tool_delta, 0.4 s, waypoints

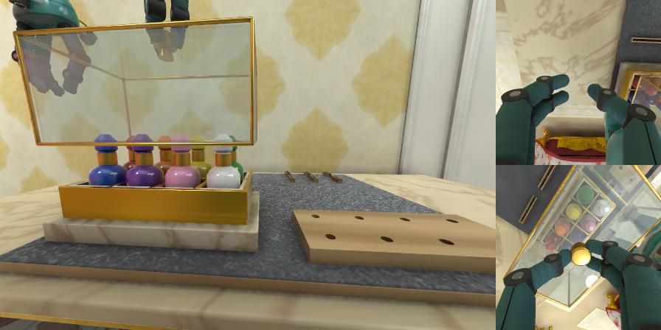R -103 -125 221, 5 100 -4, 59 -6 -80, 14, tips 0 -15 144, 12 17 146, -12 16 146. L -339 -102 314, 1 100 1, 100 -1 -9, 22, tips 0 20 145, 12 -19 146, -12 -19 147. Base. Head 5 8. Camera 918, 0 14 99, 100 0 0

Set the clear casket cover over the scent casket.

R500499537500500500486t500530483i500474488m500476489 L500500500500500500501t500499500i500499500m500500500 B500500500 E499500
